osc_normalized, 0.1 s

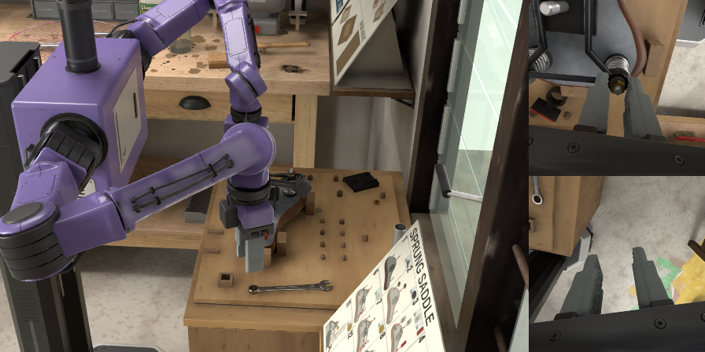R 409 -351 1038, 0 0 -100, 42 -91 0, 34. L 362 126 925, 0 0 -100, -100 9 0, 20. Base. Camera 490 -1301 1793, -5 85 -53, 100 6 1

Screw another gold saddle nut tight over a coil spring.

[0.000, 0.000, 0.000, 0.000, 0.000, 0.000, 0.28, -0.002, 0.004, 0.003, -0.012, 0.002, 0.346, 0.58, 0.000, 0.000, 0.000]
